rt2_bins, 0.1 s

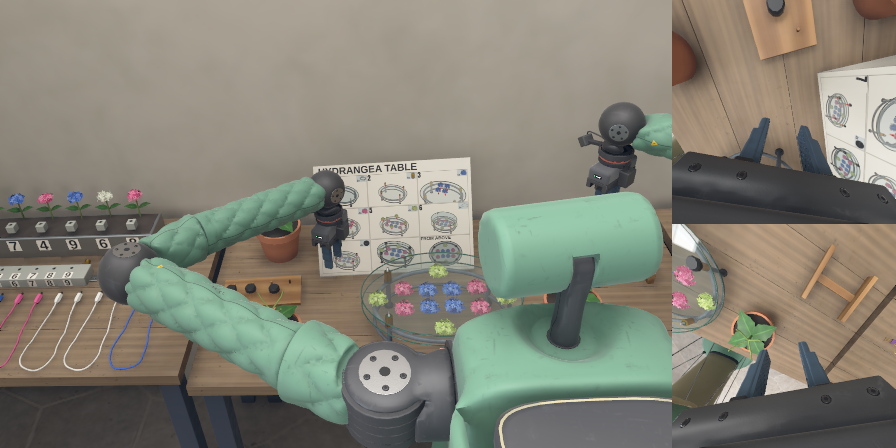R 630 -271 303, 0 0 -100, 64 -76 0, 39. L 709 347 133, -1 0 -100, 90 -43 0, 39. Camera -555 257 1168, 80 5 -59, 1 -100 -7

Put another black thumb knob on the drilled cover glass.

0 128 128 128 128 128 128 164 131 147 123 130 128 125 165
